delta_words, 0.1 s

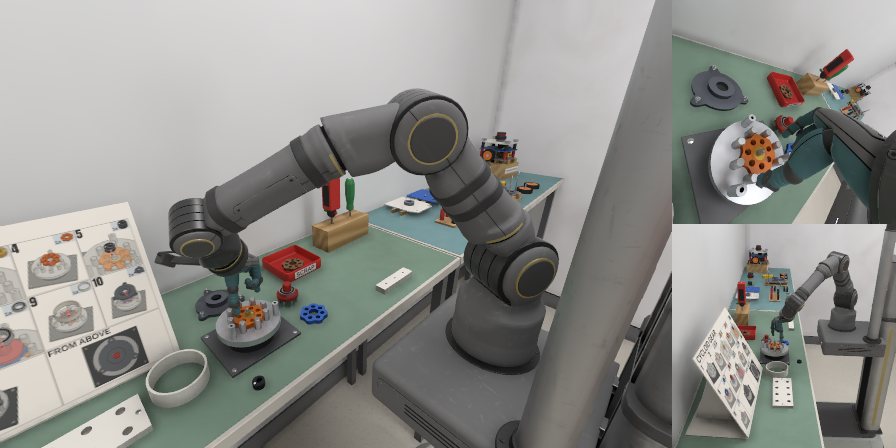R -170 355 486, 0 100 0, 28 0 96, 40, tips 13 2 105, 13 74 106, 5 37 62. Base. Camera 453, -1 39 92, 100 1 0

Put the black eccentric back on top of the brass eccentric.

R right 11 up 12 near 31 ccw 11 close 3t500502499i500497500m500500501 B500500500
